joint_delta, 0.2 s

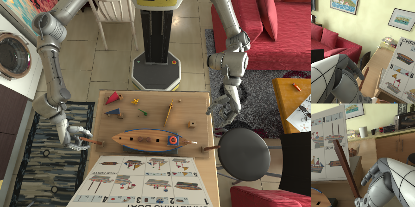R joints 60 53 -57 65 99 -32 34, 856 -299 1015, 12 71 -69, 99 -15 1, 19, tips 14 25 134, 16 75 136, 7 47 80, -11 43 71. L joints 37 39 -20 109 23 -73 99, 764 249 1124, 49 -59 -64, -76 -65 0, 28, tips 14 -20 134, 17 -82 135, 7 -47 80, -11 -44 72. Torso joints 780. Base. Camera 931 9 1767, -33 0 -94, -2 100 0

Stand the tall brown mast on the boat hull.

R495484494489495513498494t501503500i500495500m500501500r500500500 L499500500499499501500501t500500500i499501500m500500500r500500500 T501 B500500500
